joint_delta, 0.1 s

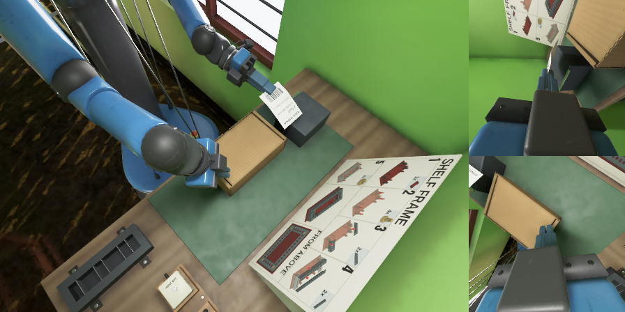R joints -5 23 87 23 -99 -30, 597 -82 142, 14 40 -91, 68 -70 -21, 2. L joints -21 -20 112 -61 -36 -28, 508 176 150, 95 19 -25, -26 1 -97, 0. Torso joints 772. Base. Camera 786 -231 730, -31 31 -90, 69 72 1

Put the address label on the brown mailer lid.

R500499501500500500504 L401541468453408557500 B500500500
